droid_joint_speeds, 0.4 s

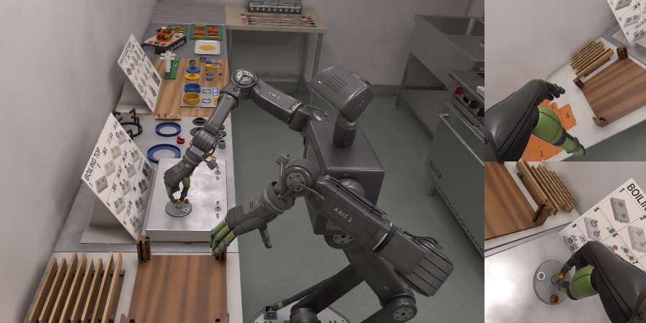R joints 109 38 -118 108 -112 44 -124, 514 -97 105, -1 0 -100, 89 45 -1, 3, tips 15 34 124, 16 59 125, 6 45 63, -10 43 56, -22 42 51. L joints 34 111 3 120 109 -80 30, 333 375 353, 0 0 -100, -100 0 0, 96, tips 15 12 123, 21 -106 124, 4 -106 125, -13 -107 122, -28 -104 102. Torso joints 404. Base. Camera 410 1112 1060, -7 -83 -55, -100 5 5

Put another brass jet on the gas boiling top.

[-0.02, 0.00, -0.01, 0.00, -0.04, -0.01, 0.02, 1.00, 0.000, 0.000, 0.000, 0.000, 0.000, 0.000, 0.000, 0.000, 0.000, 0.000, 0.000, 0.000, 0.000, 0.000, 0.000, 0.00, 0.00, 0.00, 0.00, 0.00, 0.00, 0.00, 0.00, 0.000, 0.000, 0.000, 0.000, 0.000, 0.000, 0.000, 0.000, 0.000, 0.000, 0.000, 0.000, 0.000, 0.000, 0.000, 0.000, 0.000, 0.000, 0.000]
